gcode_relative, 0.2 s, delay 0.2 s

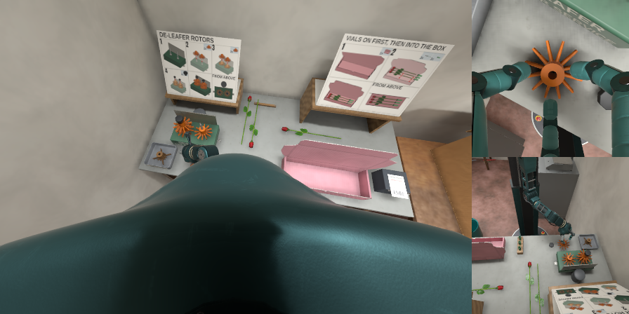R 408 206 93, 26 17 -95, -19 -96 -22, 51, tips 0 -33 152, 29 17 152, -30 17 153. Base. Camera 87 -1 863, 38 -1 -93, -2 -100 0

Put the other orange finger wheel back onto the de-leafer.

G91 G1 X-0.9 Y0.0 Z-8.0 A0.0 B0.0 C0.0 S48.8
M100 (index) -2.3 -0.6 -1.0
M100 (middle) 2.5 -1.2 -0.6
